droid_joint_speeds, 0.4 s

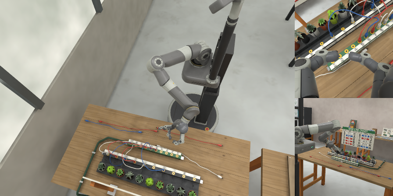R joints -40 74 62 122 60 -88 72, 128 626 187, 34 71 -61, 78 -58 -23, 21, tips 0 -23 158, 30 125 157, 0 21 160, -30 124 157. Torso joints 911. Base. Camera 55 1044 1547, 22 -46 -86, -95 -29 -9

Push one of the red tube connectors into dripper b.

[-0.20, -0.03, 0.35, -0.04, 0.85, 0.24, -0.07, 0.87, 0.000, 0.000, 0.000, 0.000, 0.000, 0.000, 0.000, 0.000, 0.000, 0.000, 0.000, 0.000, -0.014, 0.000, 0.000, 0.000]
